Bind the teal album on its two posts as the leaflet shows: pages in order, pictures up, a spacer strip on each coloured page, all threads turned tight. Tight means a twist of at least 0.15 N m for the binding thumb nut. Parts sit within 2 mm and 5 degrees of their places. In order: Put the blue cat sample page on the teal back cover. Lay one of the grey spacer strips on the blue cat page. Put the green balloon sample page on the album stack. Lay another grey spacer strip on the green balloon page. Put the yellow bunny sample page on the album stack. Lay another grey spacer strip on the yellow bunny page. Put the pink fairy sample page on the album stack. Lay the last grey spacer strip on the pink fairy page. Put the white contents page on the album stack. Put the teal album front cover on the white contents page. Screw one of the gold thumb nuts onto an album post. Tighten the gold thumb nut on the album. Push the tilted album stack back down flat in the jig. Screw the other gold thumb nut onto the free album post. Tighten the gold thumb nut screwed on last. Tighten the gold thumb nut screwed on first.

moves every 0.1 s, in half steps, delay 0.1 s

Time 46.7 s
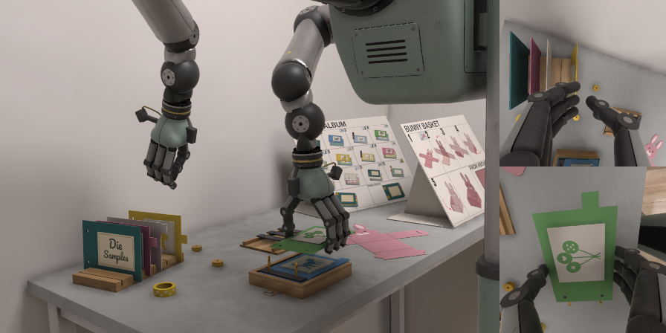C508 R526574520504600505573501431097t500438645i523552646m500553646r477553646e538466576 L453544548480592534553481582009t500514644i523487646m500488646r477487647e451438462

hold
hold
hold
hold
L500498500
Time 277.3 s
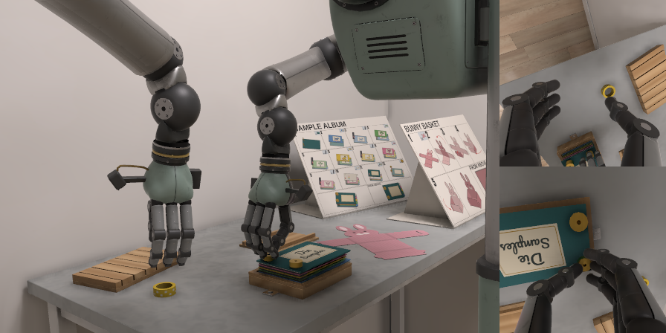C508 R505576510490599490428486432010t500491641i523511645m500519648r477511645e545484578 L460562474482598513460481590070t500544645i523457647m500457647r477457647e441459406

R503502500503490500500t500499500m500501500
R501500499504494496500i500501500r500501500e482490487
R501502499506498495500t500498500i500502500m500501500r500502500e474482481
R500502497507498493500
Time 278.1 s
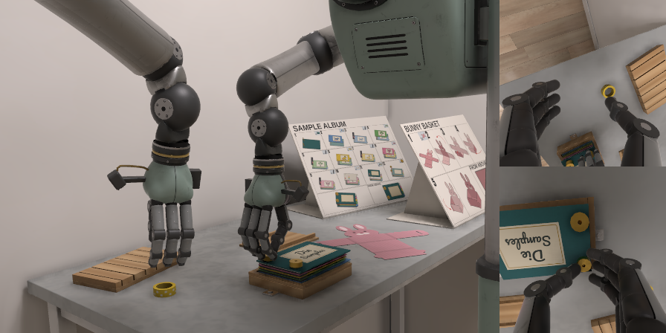C508 R504576509498600498432498426024t500483642i523518645m500525647r477519646e537481571 L460562474482598513460481590070t500544645i523457647m500457647r477457647e441459406

R500500497504418499500t500485504
R501500499503396500500t500496502m500498500e482470489
R503500500500390500500t500502501
R503498500500390500500t500504500
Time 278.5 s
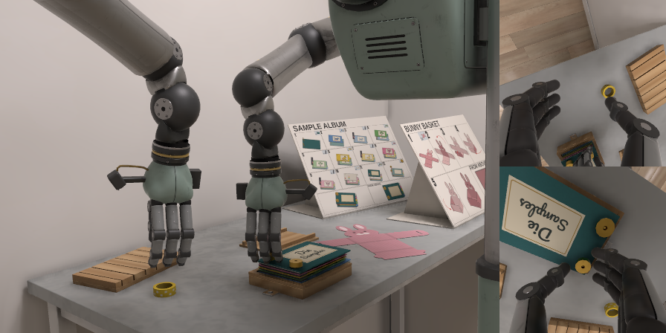C508 R504576509500600500488500401035t500472645i523522646m500524647r477522646e534477569 L460562474482598513460481590070t500544645i523457647m500457647r477457647e441459406

R503498500500388500500e488466492
R503498500499386501500
R503498500499388501500
R503500500500388500500
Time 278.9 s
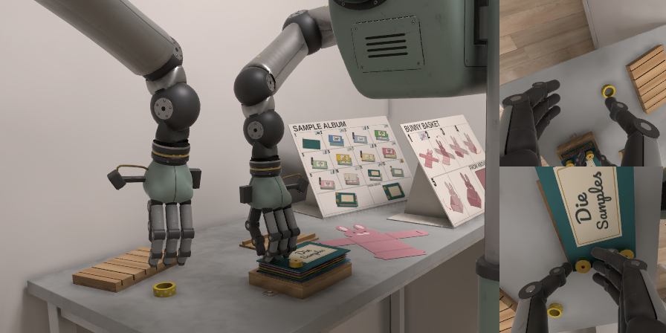C508 R504576509500600500575500433031t500475645i523522646m500523647r477522646e530468567 L460562474482598513460481590070t500544645i523457647m500457647r477457647e441459406

R503498500500388500500e485464484
R503498500500388500500
R503498500499386501500
R503500500497386500500e488466481
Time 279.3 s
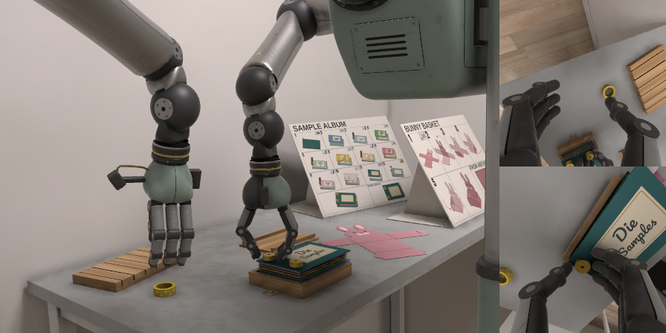C508 R504576509500600500599500513031t500475645i523522646m500523647r477522646e527461563 L460562474482598513460481590070t500544645i523457647m500457647r477457647e441459406

R501500501500388500500
R503498500500388500500
R504498499499388501500e496482493
R503498500499388501500e503500506
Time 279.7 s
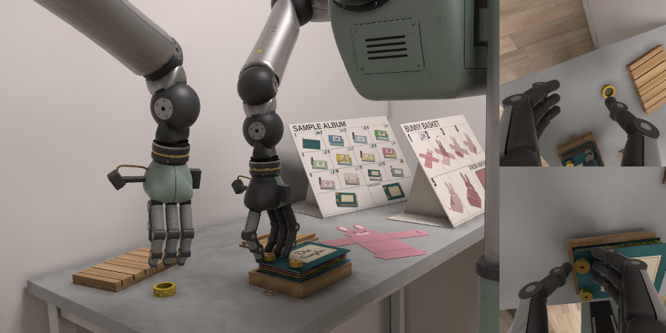C508 R504576509500600500555500584031t500475645i523522646m500523647r477522646e525454559 L460562474482598513460481590070t500544645i523457647m500457647r477457647e441459406

R503500503500396500500e501502504
R504500502500434500500
hold
R501498499500496500500
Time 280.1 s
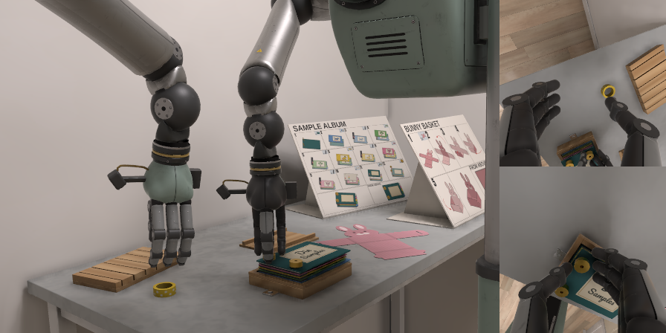C508 R504576509500600500507500600031t500475645i523522646m500523647r477522646e525454559 L460562474482598513460481590070t500544645i523457647m500457647r477457647e441459406

hold
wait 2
R503500500
R501502499
hold
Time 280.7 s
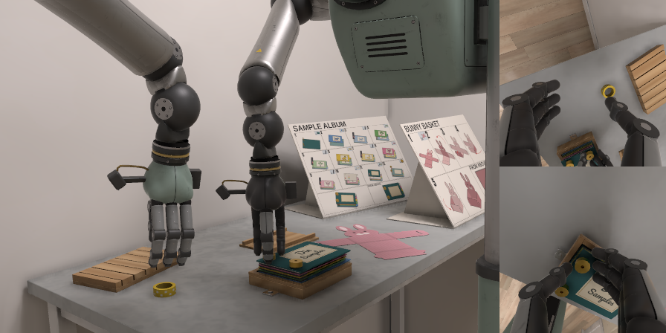C508 R504577509500600500507500600031t500475645i523522646m500523647r477522646e525454559 L460562474482598513460481590070t500544645i523457647m500457647r477457647e441459406

hold
R503500500
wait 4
R503500500
hold
R503500500
R503502500
hold
hold
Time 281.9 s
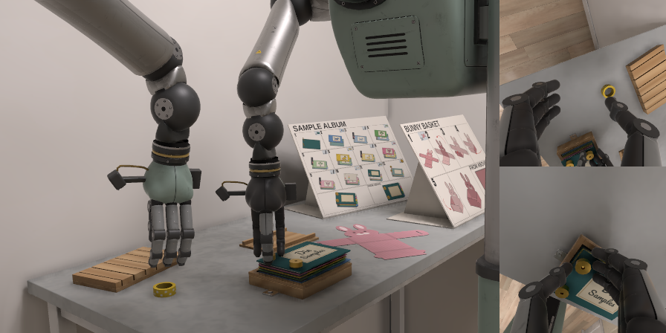C508 R504577509500600500507500600030t500475645i523522646m500523647r477522646e525455559 L460562474482598513460481590070t500544645i523457647m500457647r477457647e441459406

hold
R504500499506506500500t500504499i500498500m500496500r500497500e497512497
R504500499510510499500t500506499i500496500m500495500r500496500e495522491
Rt500506500m500495500
Rt500505500i500496500m500496500r500496500
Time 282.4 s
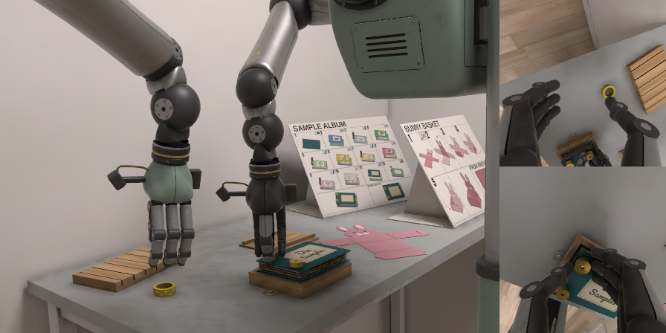C508 R504577509501600505512495599023t500479645i523520646m500520647r477519646e524457557 L460562474482598513460481590070t500544645i523457647m500457647r477457647e441459406

R504498499501500501500t500504499i500499500m500497499r500498500
R503498497501502501500t500514494i500494498m500492497r500494498e500512503
Rt500522489i500490496m500487495r500490496e505516509
Rt500520491i500491497
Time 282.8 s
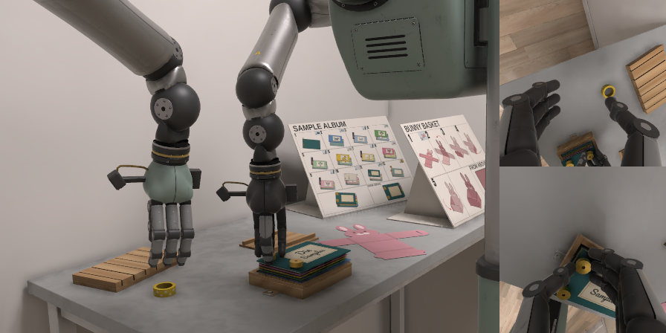C508 R504577508500600505513495599020t500483644i523514645m500521647r477513645e524459558 L460562474482598513460481590070t500544645i523457647m500457647r477457647e441459406

Rt500516494m500485496r500494499
Rt500508497i500500501m500485496r500500501
Rt500508497m500487497
R503500503t500511496i500500501m500483495r500501500
R503500500503506500500t500518492i500496499m500480493r500496499
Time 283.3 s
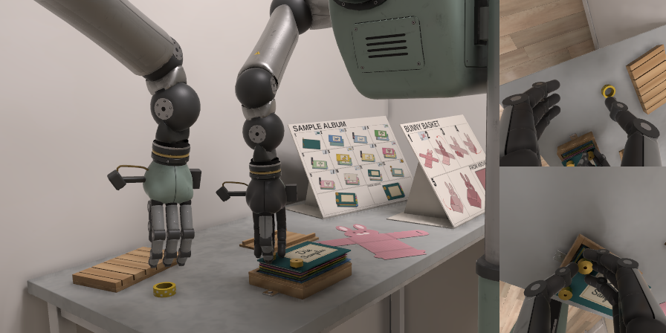C508 R504577508500600505512495599019t500484644i523510644m500521647r477509644e524459558 L460562474482598513460481590070t500544645i523457647m500457647r477457647e441459406

R501500499506512500500t500519491i500496498r500496498
R502502496507514499500t500520490i500495498m500479492r500495498
R500500497509514497500t500519491m500477492r500496499e492518483
R500500497507514499500t500518492m500475491
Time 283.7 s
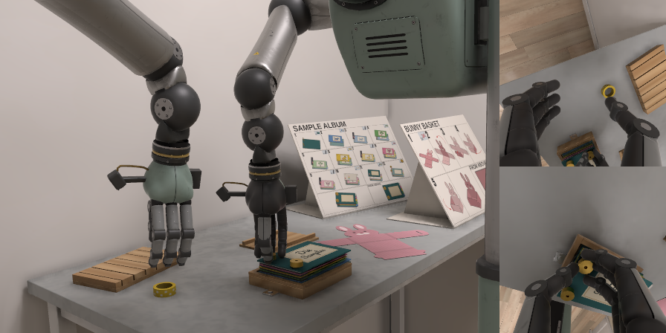C508 R504577508502600509519491598019t500486643i523507643m500522648r477506642e523460555 L460562474482598513460481590070t500544645i523457647m500457647r477457647e441459406

R500500497507518499500e497526491
R499500501504540499500
R499500501503564500500i500499500m500473490e503516503
R497500503501574501500t500514494i500500501r500501500
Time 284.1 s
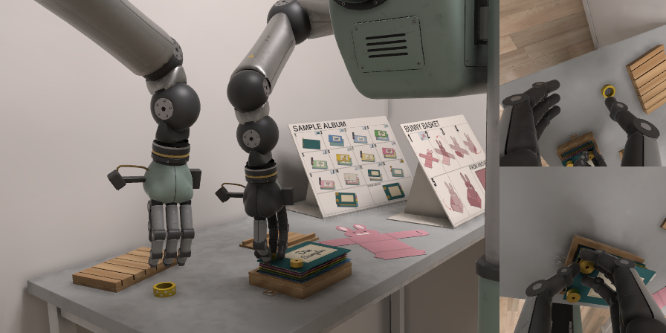C508 R504577508505599513537486592018t500487643i523505642m500524648r477503642e523465554 L460562474482598513460481590070t500544645i523457647m500457647r477457647e441459407

R498498504500576500500t500515493r500501500e509514516
R498498507500576500500t500516493i500499500m500472490r500499500
R498500504500576500500i500498499
R500500503500574500500m500472489
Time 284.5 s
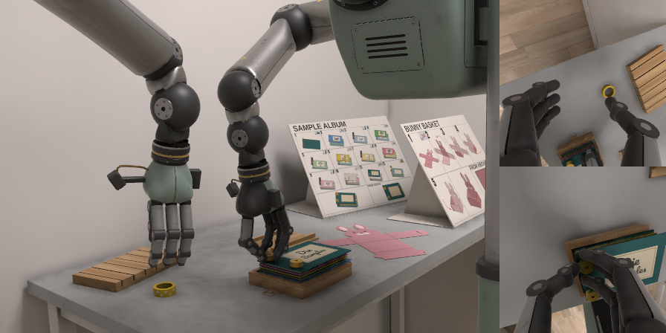C508 R503577508511599508581486557017t500488643i523504643m500523648r477503642e524469557 L460562474482598513460481590070t500544645i523457647m500457647r477457647e441459406

R503498503500570500500
R503498503500544500500
R501500504
hold
